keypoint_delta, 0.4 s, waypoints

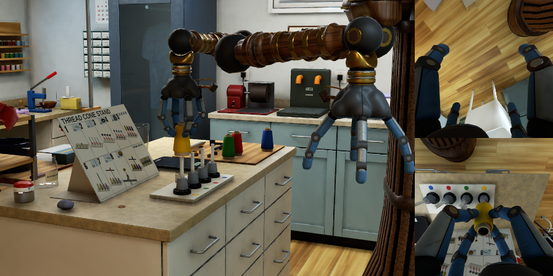R -81 295 1833, 0 100 0, -93 0 -38, 38, tips 0 -29 178, 28 0 178, 0 29 178, -29 0 179. L 335 279 1265, 0 100 0, 18 0 98, 195, tips 0 110 179, 110 0 179, 0 -110 179, -110 0 179. Base. Camera 1376, 0 17 99, 100 0 0

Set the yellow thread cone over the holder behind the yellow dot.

R497566499490500497516501508t500516492i478499488m500477488r524499488 L500500500500500500500500500 B500500500
